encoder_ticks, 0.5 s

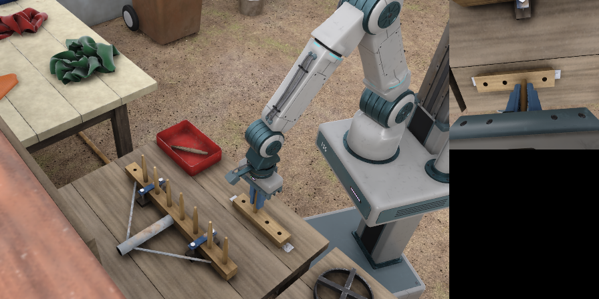R joints -20 25 -5 121 4 35 -11, 461 116 68, -1 0 -100, 40 -92 -1, 11. Torso joints 480. Camera 785 788 963, -23 -68 -69, -96 29 4
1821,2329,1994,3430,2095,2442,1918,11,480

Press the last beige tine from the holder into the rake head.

1843,2280,1986,3383,2085,2538,1899,0,480
